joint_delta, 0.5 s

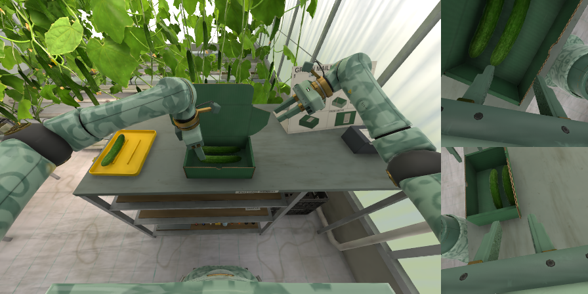R joints 69 36 -36 70 135 -115 -25, 584 -210 199, 1 72 -69, 100 -2 0, 40. L joints 83 28 -75 102 114 -109 29, 481 68 129, 5 -16 -98, -97 -23 -2, 60. Torso joints 319. Base. Head 0 49. Camera 152 0 513, 66 0 -75, 0 -100 0

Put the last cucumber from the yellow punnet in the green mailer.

R500500500499500500500500 L515696501570506531645500 B500500500
